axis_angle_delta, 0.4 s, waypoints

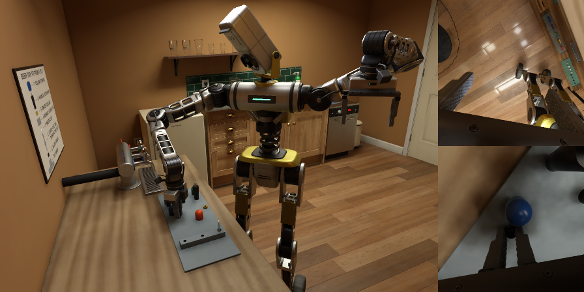R 426 -251 24, 0 0 -100, -99 -14 0, 14. L 331 374 423, 0 0 -100, 0 -100 0, 110. Base. Camera 1198 307 641, -85 -40 -34, -41 91 -5

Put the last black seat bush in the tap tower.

right position: -4.9 0.3 7.1; rotation: 0.05 -0.12 -0.99 1.3; gripper: 1.0
base: 0.0 0.0 0.0
